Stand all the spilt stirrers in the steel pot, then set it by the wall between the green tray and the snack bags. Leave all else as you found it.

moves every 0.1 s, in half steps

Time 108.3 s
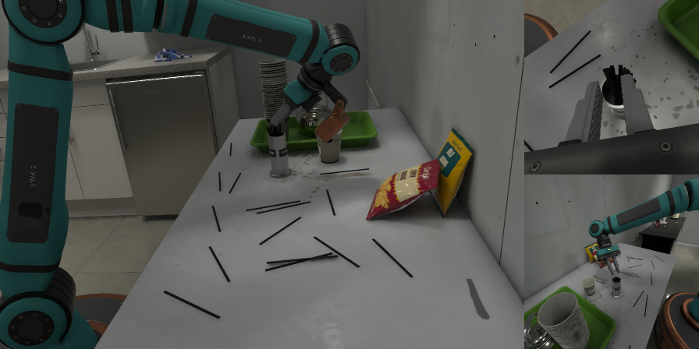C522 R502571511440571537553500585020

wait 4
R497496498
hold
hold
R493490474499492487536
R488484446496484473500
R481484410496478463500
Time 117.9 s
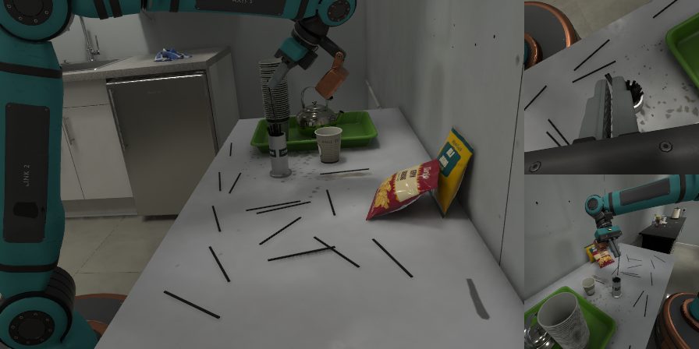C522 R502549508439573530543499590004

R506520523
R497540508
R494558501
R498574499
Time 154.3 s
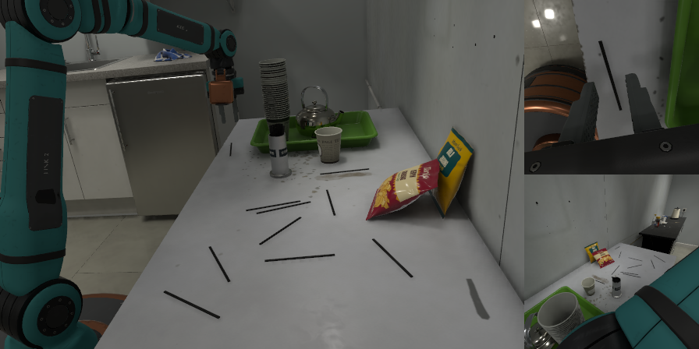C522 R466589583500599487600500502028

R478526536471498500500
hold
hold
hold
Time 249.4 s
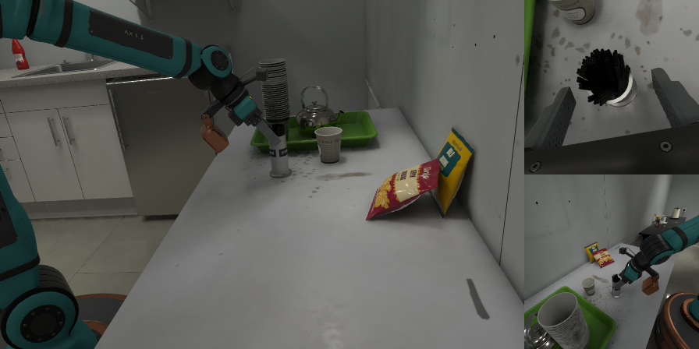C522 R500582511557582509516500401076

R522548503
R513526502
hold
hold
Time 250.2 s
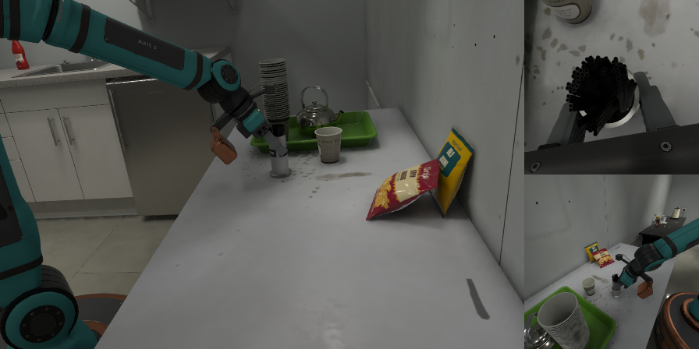C522 R504591512557582509516500401043

R498498499500500500490
R498498499500500500490
R498498499500500500490
hold
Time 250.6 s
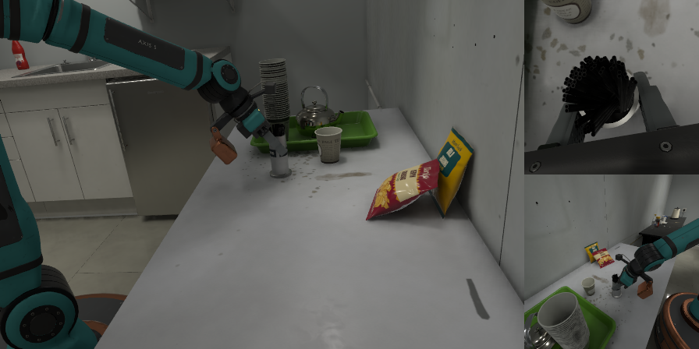C522 R504591512557582509516500401043

hold
R499490494
R502482489
R513474477
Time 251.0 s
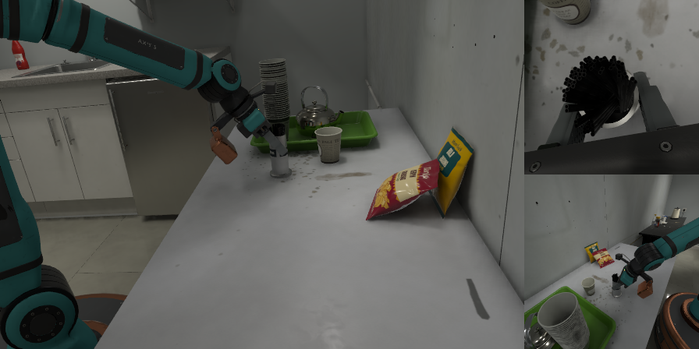C522 R505590511556582509516500401043

R523472465
R540476452
R557480444
R573484445
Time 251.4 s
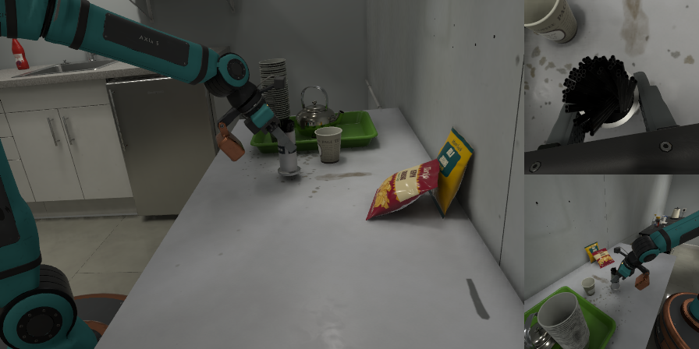C522 R510587505556582509516500401043

R586488451
R595492463
R600492473
R603494487
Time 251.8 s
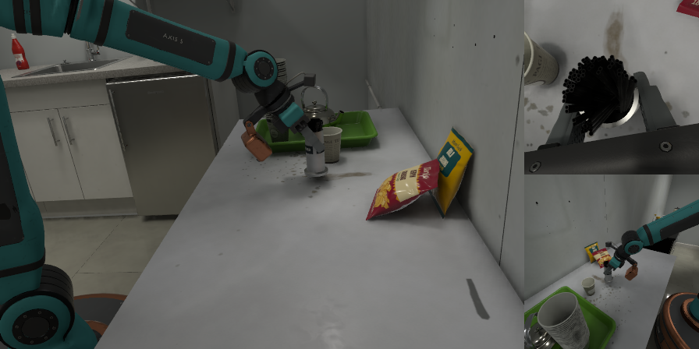C522 R528585497556582509516500401043

R604494495
R605494505
R603494511
R601494517
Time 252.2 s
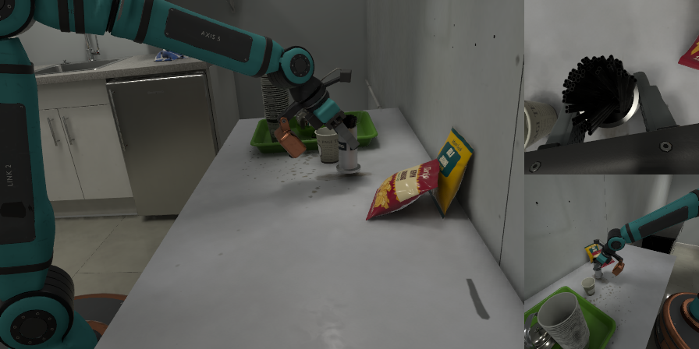C522 R545585496556582509516500401043

R602494520
R602496520
R601496522
R593500519
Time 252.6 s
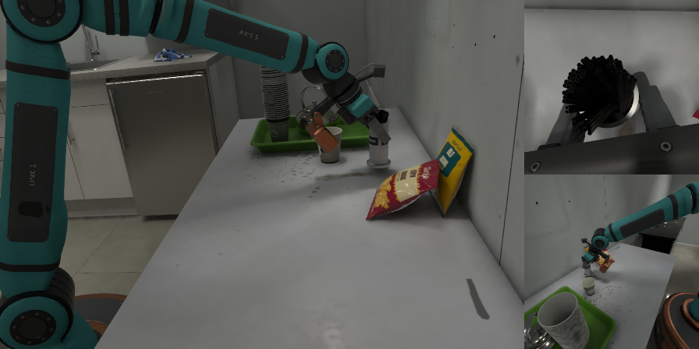C522 R567586500556582509516500401043

R585502516
R569506508
R555508503
R533512501
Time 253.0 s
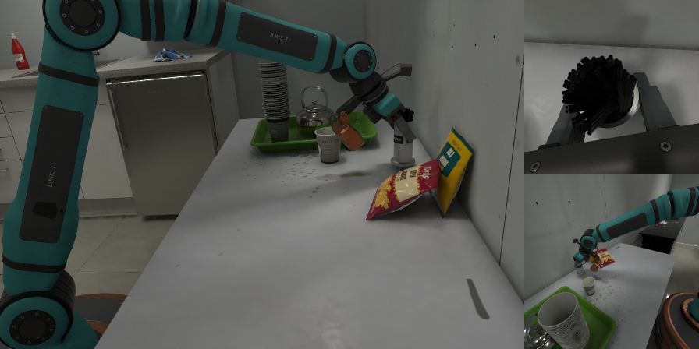C522 R581587503556582509516500401043

R517514499
R506510499
R500504500
R497500501
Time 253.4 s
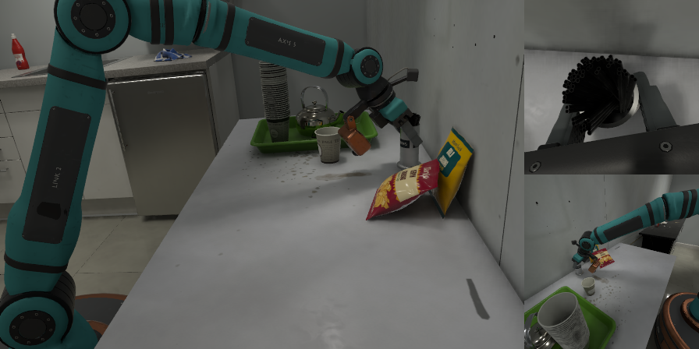C522 R584590503556582509516500401043

hold
hold
R498498499500500500532
hold
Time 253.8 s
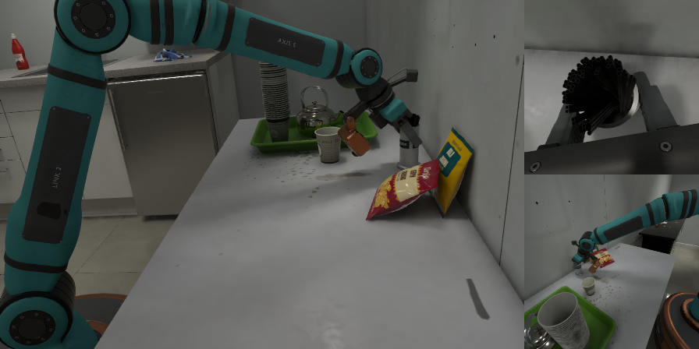C522 R584591503557582509516500401054

hold
hold
R496492499
R485472497
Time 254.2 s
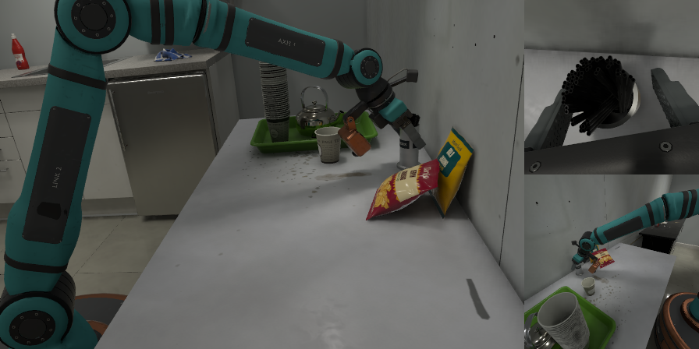C522 R584590503557582509516500401075

R474446495
R461412493
R454390493
R452376492
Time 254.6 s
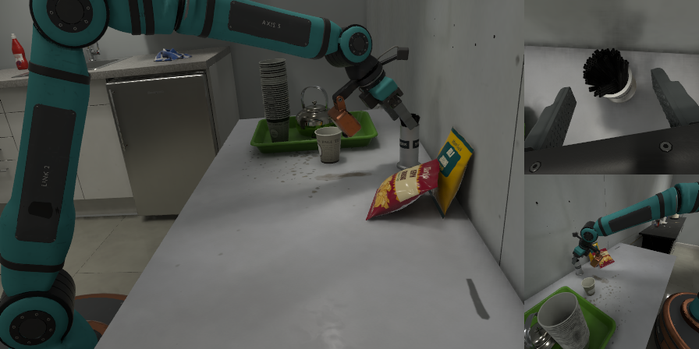C522 R577575502557582509516500401075

R455374492
R461386493
R469402496
R481438497
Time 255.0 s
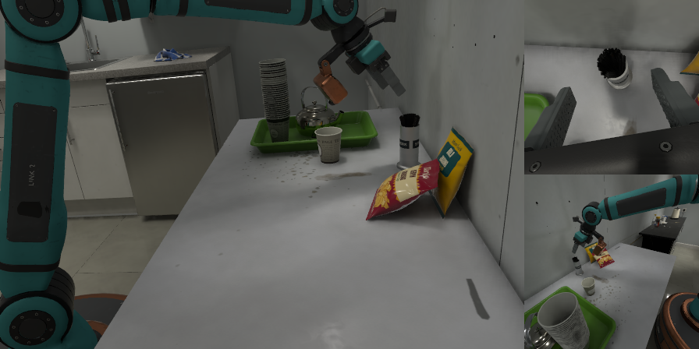C522 R571556501557582509516500401075

hold
hold
hold
hold
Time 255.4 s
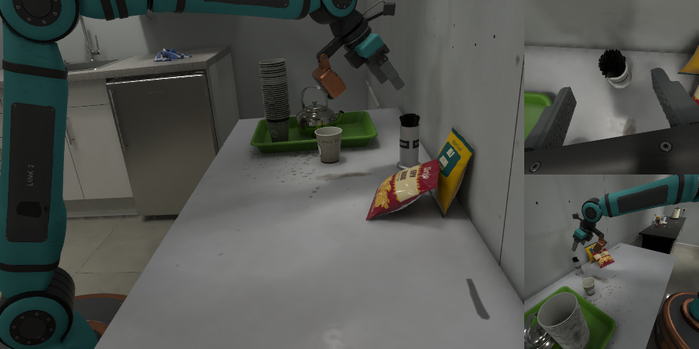C522 R570554501557582509516500401075

hold
hold
hold
hold
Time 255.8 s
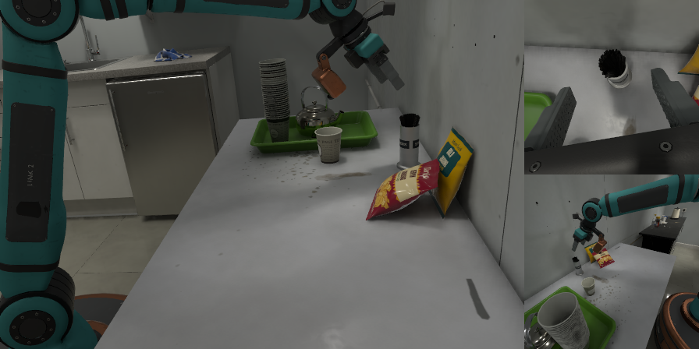C522 R570554501557582509516500401075

hold
hold
hold
hold
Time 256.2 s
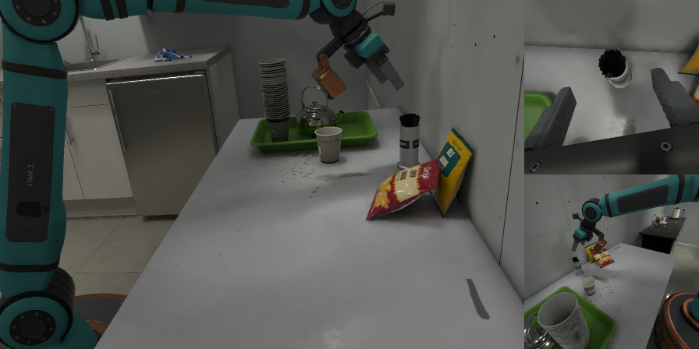C522 R570554501557582509516500401075

done
